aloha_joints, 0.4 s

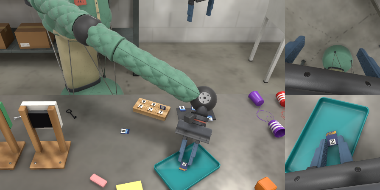R joints 91 0 -124 30 -107 75 -82, 1149 -162 19, 36 -62 -70, -87 -50 0, 23. L joints 110 51 -95 105 104 -97 54, 750 264 280, 0 0 -100, 0 -100 0, 110. Torso joints 491. Camera 1447 -563 681, -62 46 -63, 59 81 1
[1.921, 0.889, -1.655, 1.826, 1.823, -1.694, 0.944, 1.00, 1.591, 0.006, -2.166, 0.528, -1.859, 1.316, -1.424, 0.21, 0.491]

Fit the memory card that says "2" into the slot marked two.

[1.922, 0.890, -1.655, 1.828, 1.823, -1.695, 0.945, 1.00, 1.618, 0.021, -2.151, 0.554, -1.842, 1.339, -1.429, 0.00, 0.491]
